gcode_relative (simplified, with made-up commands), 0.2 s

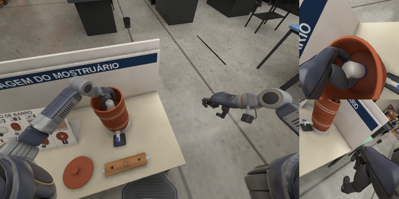R 414 -299 362, 2 7 -100, 69 72 7, 29, tips 16 16 107, 16 78 108, 6 43 74, -10 40 66, -21 39 60. L 512 236 285, -16 8 -98, -91 39 17, 45, tips 15 -15 124, 24 -76 125, 6 -76 125, -10 -40 63, -21 -39 56. Base. Head 0 54. Camera 105 -1 886, 59 0 -81, 0 -100 0

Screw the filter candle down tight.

T1 G91 G1 X0.0 Y0.0 Z0.0 A0.0 B0.0 C0.0 S29.3
T2 G91 G1 X-0.3 Y-0.6 Z0.2 A-0.1 B0.2 C-23.3 S30.4
T2 M100 (thumb) 0.0 -1.2 -1.2
T2 M100 (index) -0.4 1.0 -0.5
T2 M100 (middle) 0.1 1.2 -0.7
T2 M100 (ring) 0.1 0.1 -1.3
T2 M100 (little) -0.2 -0.1 -1.6
